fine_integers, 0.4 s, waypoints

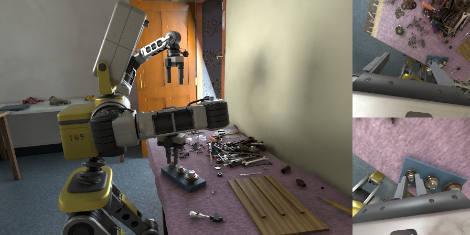R 267 31 54, 0 0 -100, 83 -56 0, 21. L 340 271 373, 0 0 -100, 31 -95 0, 110. Base. Camera 119 -818 472, 19 95 -25, 98 -21 -4
26700,3078,5380,27709,14759,-1,2083,33963,27082,37267,-31021,-4890,73,11000,0,0,0

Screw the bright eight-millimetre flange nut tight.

26687,3077,5359,26288,17168,13,2083,33975,27077,37267,-31022,-4889,73,11000,-22,1,-2
